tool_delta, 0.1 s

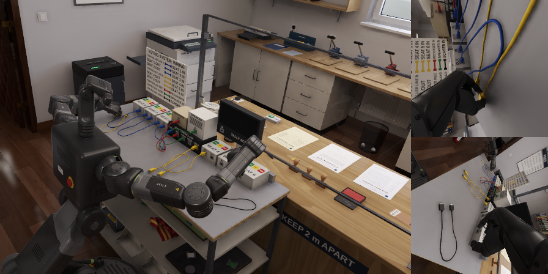R 215 868 1270, 26 94 23, -66 0 75, 20, tips 15 22 124, 15 72 125, 6 43 74, -10 40 66, -22 39 60. L -480 1068 2102, 16 68 72, -98 0 21, 2, tips 15 -35 124, 16 -60 125, 7 -44 70, -9 -40 62, -21 -39 55. Base. Camera 1941, 4 49 87, 100 -9 0

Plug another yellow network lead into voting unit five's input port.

R500500500500500500499t500500500i500499500m500500500r500500500l500500499 L500500500500500500498t502480492i503520491m500500497r500500497l501499498 B500500500
